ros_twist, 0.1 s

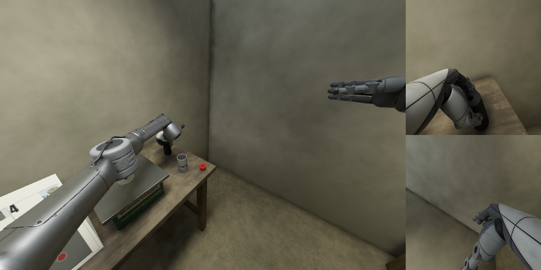R 508 -415 1229, 67 73 -11, 72 -68 -13, 104, tips 9 -10 133, 25 112 135, 7 113 135, -11 113 131. L 925 171 803, 37 -3 -93, -53 -83 -18, 43, tips 14 -20 134, 25 -78 135, 6 -80 135, -11 -75 131. Base. Camera 146 -10 1304, 86 -7 -50, -8 -100 0

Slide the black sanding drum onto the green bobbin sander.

right_twist: {linear: {x: 0.000, y: 0.000, z: 0.000}, angular: {x: 0.00, y: 0.00, z: 0.00}}
right_gripper: {position: 0.104}
right_thumb: {thumb_x: 0.000, thumb_y: 0.000, thumb_z: 0.000}
right_index: {index_x: 0.000, index_y: 0.000, index_z: 0.000}
right_middle: {middle_x: 0.000, middle_y: 0.000, middle_z: 0.000}
right_ring: {ring_x: 0.000, ring_y: 0.000, ring_z: 0.000}
left_twist: {linear: {x: -0.007, y: 0.001, z: 0.060}, angular: {x: 0.00, y: 0.00, z: 0.00}}
left_gripper: {position: 0.027}
left_thumb: {thumb_x: 0.000, thumb_y: 0.000, thumb_z: 0.000}
left_index: {index_x: -0.001, index_y: 0.009, index_z: -0.003}
left_middle: {middle_x: 0.000, middle_y: 0.017, middle_z: -0.003}
left_ring: {ring_x: 0.000, ring_y: 0.009, ring_z: 0.000}
cmd_vel: {linear: {x: 0.000, y: 0.000}, angular: {z: 0.00}}
